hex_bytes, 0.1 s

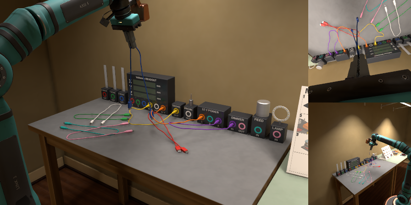R -91 165 1143, 21 94 28, -80 0 60, 3. Camera 561, -1 34 94, 100 3 0

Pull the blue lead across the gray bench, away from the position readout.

800800800800800800FF2
